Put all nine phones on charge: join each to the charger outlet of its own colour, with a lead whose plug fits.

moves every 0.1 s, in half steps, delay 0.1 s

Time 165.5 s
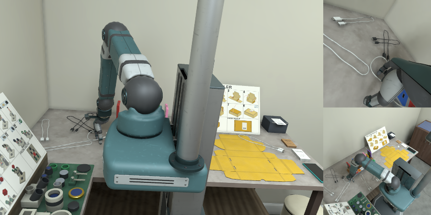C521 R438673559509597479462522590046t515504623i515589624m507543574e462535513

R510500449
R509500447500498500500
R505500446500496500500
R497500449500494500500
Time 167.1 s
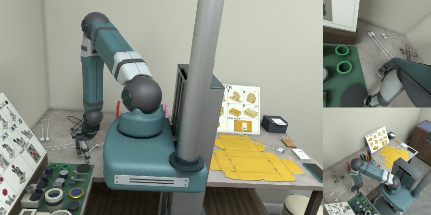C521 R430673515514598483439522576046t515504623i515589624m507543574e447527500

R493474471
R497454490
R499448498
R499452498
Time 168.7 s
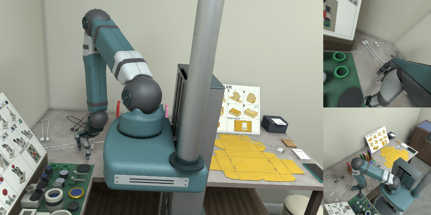C521 R431666517499600501440499580046t515505623i515589624m507543574e448525499

R504500543513508509500
R500498544503506503500
R497496545499506498500
R497494547497506497500
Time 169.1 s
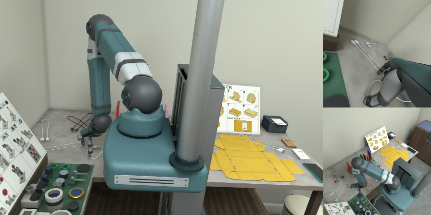C521 R431666527494599508445490583046t515504623i515589624m507543574e451529504

R497494547497506497500
R499496546498506499500
R501496546497506497500
R502496541495506497500
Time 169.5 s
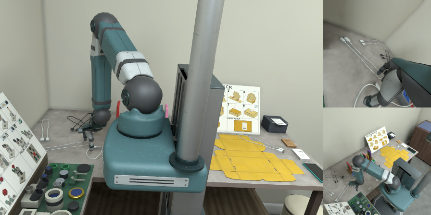C521 R431665537497600506448493585046t515504623i515589624m507543574e454527505

R501496525
hold
hold
hold
R519502473489500493500
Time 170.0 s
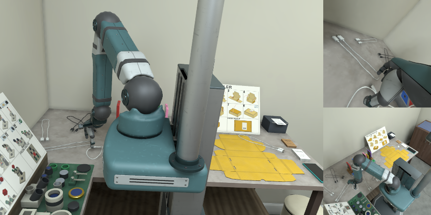C521 R431665541498600504450495586046t515504623i515589624m507543574e456526506

R536506446478500488500
R542506436475502485500
R542506438475502485500
R536514446477500486500
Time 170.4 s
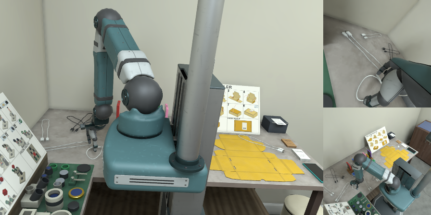C521 R437666531505600492451510586046t515504623i515589624m507543574e457523504

R527522459482500489500
R514530477489500493500
R503532491495500497500
R489520483498494499500
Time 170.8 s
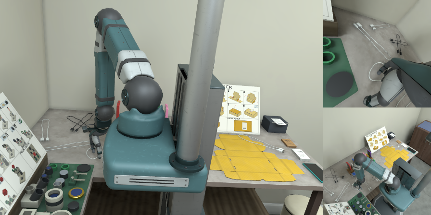C521 R444670522513597479452525584046t515505623i515589624m507543574e457524505

R478504467498490499500
R475500457498488499500
R473498458497486497500
R475488464495488497500
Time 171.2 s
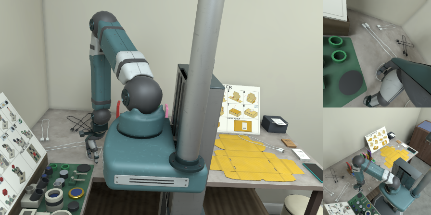C521 R440672516515596478447527581046t515505623i515589624m507543574e453526503

R477476471495490497500
R479464479495490497500
R481462485495492497500
R487476491
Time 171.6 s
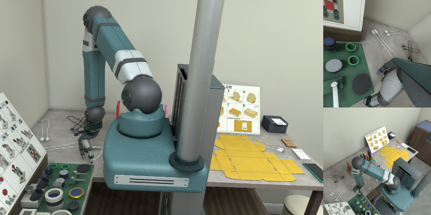C521 R435667510519595476441531575046t515504623i515589624m507543574e449521497

hold
hold
hold
hold
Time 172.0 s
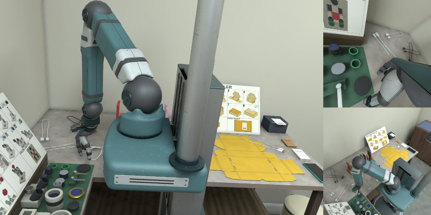C521 R434664509520595475440532574046t515505623i515589624m507543574e450518495

hold
R499500498
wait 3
R501484537509506508500t500504495i500492488
R504470576519514513500t501510487i501488483
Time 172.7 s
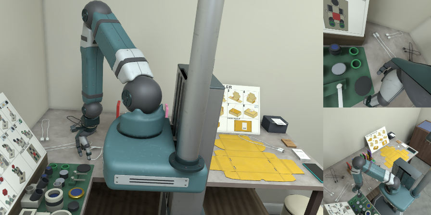C521 R434664508520595475440532574046t515505623i515589624m507543574e449518495

R509478595521518515500t501511484i501490485
R514494598519518513500t501510487i502491493
R519500599518518511500t501511493i501492498
R527500598518518511500t499502499i500499499
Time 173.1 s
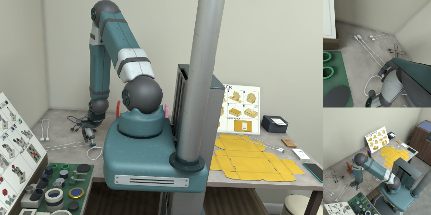C521 R435660527508599487447516584028t516516609i516576608m507543574e456517500

R534502594517518509500t500507498i501494498m500500498
R535502590517516509500t500501500i500498500m500500501
R532502574516514506500t500502500m500500501
R527500555512510505500t501502500
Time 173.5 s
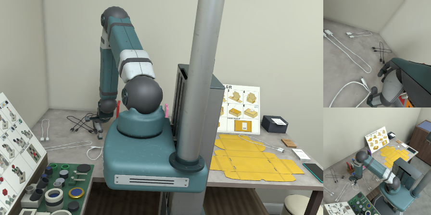C521 R440661548500600499459501591018t516523606i517569607m507543573e463522507

R517500528507506502500t501504499i501495499m500500499
R507500508t501501500i500500501m500501500
R502500501t500504499i501495499m500500498
Rt500499501i500502501m500500501
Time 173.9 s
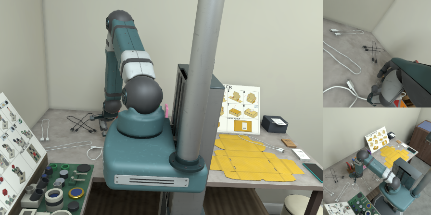C521 R444661556498600505463495593015t517526606i517567607m507543574e466524509

R500502500498502501500t500501500i499500500
R494508493491508505500t500501500i500498500m499500500
R486516489482516509500t500501500i499500500m499500500
R481520487478522511500t500503499i500496499m500500499
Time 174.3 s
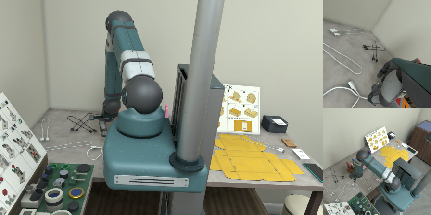C521 R443662555496600500468499595012t517527606i517566607m506543574e466524509

R483520486478522511500t500500501i500501500m500500501
R483520486478522509500
R483520484478524509500t500499501
R483520486477524507500t500499500
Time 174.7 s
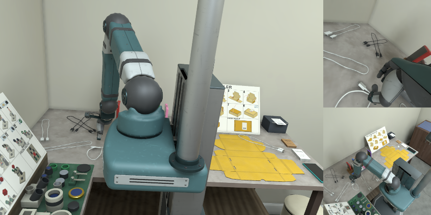C521 R439667551487598485484513598012t517528607i517566607m506543574e464527510

R485522486479524506500
R483522486481524506500
R485524486482522503500
R491526490488514501500
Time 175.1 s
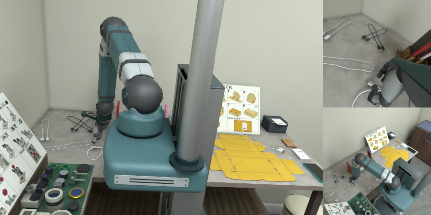C521 R435671548478594473501528596013t517527607i517567607m506543575e461530510

R497526497
R500524500
R500518500
hold
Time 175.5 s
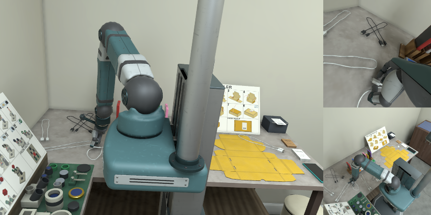C521 R434677547477593470505532595013t517527607i517567607m506543575e459535512

R500502500
hold
Rt500505500i500496501
hold
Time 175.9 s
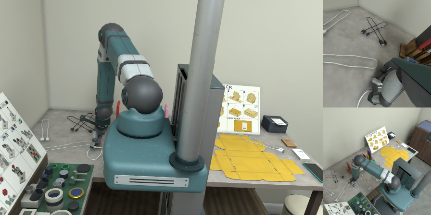C521 R434677547477593470505532595012t517527607i518566607m506543575e459536512

Ri500496501
Ri501495500
Ri501495500
Rt500498500i500494500
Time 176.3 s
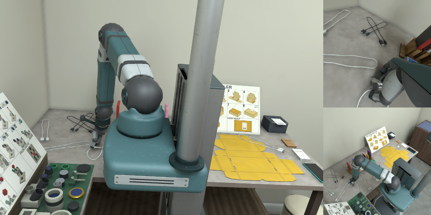C521 R434678547477593470505532595005t517532607i518562608m506543575e459536512

Rt500496500i500495500
Ri500494500
Ri501494499
Ri501494499
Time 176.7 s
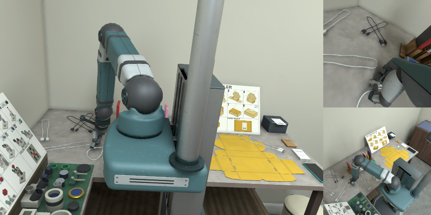C521 R434678547477593470505532595005t517529607i519555609m506543575e459536512

Ri501494499
Rt500502499i500498499
Rt501507497i501495496m500500498
Rt501511496i502492494m500500497
